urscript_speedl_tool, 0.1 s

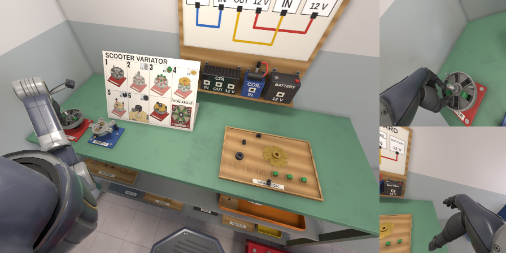R 484 292 89, 0 87 49, 69 -36 63, 96, tips 15 -12 123, 21 106 124, 4 106 125, -13 107 122, -28 104 102. L -548 530 470, -5 100 -5, 72 0 -69, 11, tips 15 -29 124, 15 -66 126, 6 -44 70, -10 -41 62, -22 -39 56. Base. Head 18 52. Camera 1422, 0 78 62, 100 0 0

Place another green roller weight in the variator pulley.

speedl(in_tool([0.000, 0.000, 0.000, 0.00, 0.00, 0.00]), a=5) # right
rq_move(0) # right
set_thumb([0.000, 0.000, 0.000]) # right
set_index([0.000, 0.000, 0.000]) # right
set_middle([0.000, 0.000, 0.000]) # right
set_ring([0.000, 0.000, 0.000]) # right
set_little([0.000, 0.000, 0.000]) # right
speedl(in_tool([0.065, 0.122, -0.135, -0.01, 0.14, 0.24]), a=5) # left
rq_move(227) # left
set_thumb([0.000, 0.000, 0.000]) # left
set_index([0.000, 0.000, 0.000]) # left
set_middle([0.000, 0.000, 0.000]) # left
set_ring([0.000, 0.000, 0.000]) # left
set_little([-0.003, -0.001, 0.015]) # left
set_base([0.000, 0.000, 0.00])
set_head([0.00, 0.00])
